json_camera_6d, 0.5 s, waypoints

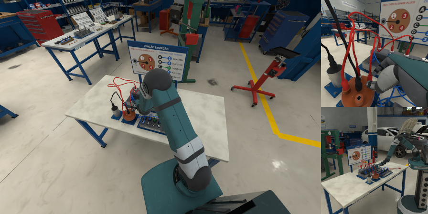R -221 11 917, -60 44 66, 12 -77 62, 9, tips 17 30 124, 15 66 126, 7 43 67. Base. Head -19 49. Camera 1622, 0 -65 -76
{"arm": {"position": [-0.221, 0.011, 0.917], "rotation": [-0.788, -0.453, -0.416, 0.117, -0.774, 0.622], "gripper": 0.009, "thumb": [0.017, 0.030, 0.124], "index": [0.015, 0.066, 0.126], "middle": [0.007, 0.043, 0.067]}, "base": [0.000, 0.000, 0.000], "head": [-0.337, 0.860]}

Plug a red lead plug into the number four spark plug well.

{"arm": {"position": [-0.199, -0.014, 0.878], "rotation": [-0.786, -0.469, -0.402, 0.143, -0.771, 0.620], "gripper": 0.010, "thumb": [0.016, 0.029, 0.125], "index": [0.015, 0.066, 0.125], "middle": [0.007, 0.043, 0.074]}, "base": [0.000, 0.000, 0.000], "head": [-0.338, 0.859]}
